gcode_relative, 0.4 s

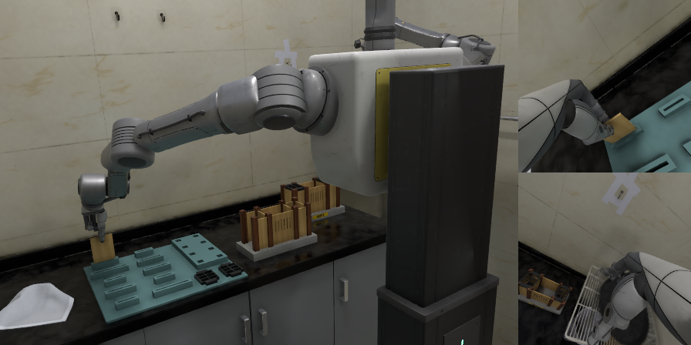R 633 -480 533, 0 0 -100, 99 -14 0, 104, tips 9 -10 133, 25 112 135, 7 113 135, -11 113 131. L 801 500 114, 0 0 -100, -100 0 0, 0, tips 17 -41 134, 18 -58 136, 6 -47 80, -11 -43 71. Base. Camera -608 692 647, 84 -48 -25, -51 -86 -5

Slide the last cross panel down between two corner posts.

T1 G91 G1 X0.3 Y0.0 Z-0.2
T2 G91 G1 X0.2 Y-0.8 Z16.9
T2 M100 (thumb) 2.8 -25.5 -12.1
T2 M100 (index) 4.8 23.7 -12.3
T2 M100 (middle) 0.3 0.1 -4.6
T2 M100 (ring) 0.0 0.0 -4.2
